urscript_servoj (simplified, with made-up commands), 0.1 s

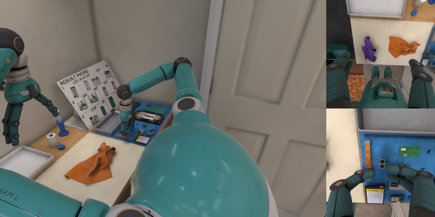R joints 103 99 -90 121 95 -71 129, 415 -357 20, 0 0 -100, 9 -100 0, 21, tips 0 -19 130, 12 19 131, -12 18 131. L joints 131 44 -60 80 -71 115 -17, 480 45 313, 0 0 -100, 0 -100 0, 126, tips 0 75 145, 12 -74 147, -12 -74 147. Torso joints 400. Base. Camera -37 379 664, 29 -81 -50, -94 -34 2
right: servoj([1.8023, 1.7343, -1.5719, 2.1181, 1.6565, -1.2335, 2.2486])
right: rq_move(213)
right: set_thumb([0.000, -0.019, 0.130])
right: set_index([0.012, 0.019, 0.131])
right: set_middle([-0.012, 0.018, 0.131])
left: servoj([2.2911, 0.7757, -1.0433, 1.4047, -1.2441, 2.0004, -0.3051])
left: rq_move(0)
left: set_thumb([0.000, 0.075, 0.145])
left: set_index([0.012, -0.074, 0.147])
left: set_middle([-0.012, -0.074, 0.147])
set_torso([0.400])
set_base([0.000, 0.000, 0.0000])

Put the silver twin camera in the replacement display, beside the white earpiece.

right: servoj([1.7849, 1.7316, -1.5559, 2.1058, 1.6579, -1.2350, 1.9677])
right: rq_move(206)
right: set_thumb([0.000, -0.021, 0.130])
right: set_index([0.012, 0.021, 0.131])
right: set_middle([-0.012, 0.020, 0.131])
set_base([0.000, 0.000, -0.0001])
